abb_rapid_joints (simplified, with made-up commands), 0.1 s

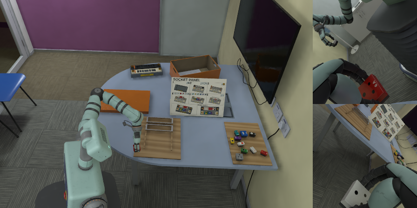R joints 16 49 23 133 120 -121 26, 389 -303 133, 1 -1 -100, 64 77 0, 38, tips 13 10 105, 20 60 105, 5 61 106. L joints 77 93 -69 127 143 -64 -44, 379 218 132, 0 0 -100, 17 99 0, 38, tips 12 -14 105, 19 -65 105, 5 -65 105. Torso joints 160. Base. Camera 165 -737 1419, 25 69 -68, 95 -32 2
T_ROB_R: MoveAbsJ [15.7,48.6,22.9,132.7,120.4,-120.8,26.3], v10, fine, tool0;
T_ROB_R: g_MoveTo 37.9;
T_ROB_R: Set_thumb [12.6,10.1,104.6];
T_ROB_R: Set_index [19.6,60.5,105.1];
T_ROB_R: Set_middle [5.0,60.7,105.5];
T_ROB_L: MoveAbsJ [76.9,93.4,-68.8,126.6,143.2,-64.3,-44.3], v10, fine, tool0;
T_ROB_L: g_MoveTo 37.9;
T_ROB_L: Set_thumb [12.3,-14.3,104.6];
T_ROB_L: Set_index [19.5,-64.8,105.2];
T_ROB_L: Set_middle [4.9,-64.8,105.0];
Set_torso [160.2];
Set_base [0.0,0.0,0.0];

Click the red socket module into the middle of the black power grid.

T_ROB_R: MoveAbsJ [15.7,48.8,23.0,133.1,120.5,-120.7,26.7], v20, fine, tool0;
T_ROB_R: g_MoveTo 23.4;
T_ROB_R: Set_thumb [16.2,49.1,91.6];
T_ROB_R: Set_index [17.7,40.8,99.1];
T_ROB_R: Set_middle [4.4,41.1,97.9];
T_ROB_L: MoveAbsJ [76.7,93.9,-68.7,126.9,143.4,-64.1,-44.7], v20, fine, tool0;
T_ROB_L: g_MoveTo 23.3;
T_ROB_L: Set_thumb [15.3,-51.3,90.6];
T_ROB_L: Set_index [18.0,-45.8,100.3];
T_ROB_L: Set_middle [4.5,-44.8,98.1];
Set_base [-1.7,4.5,-0.1];
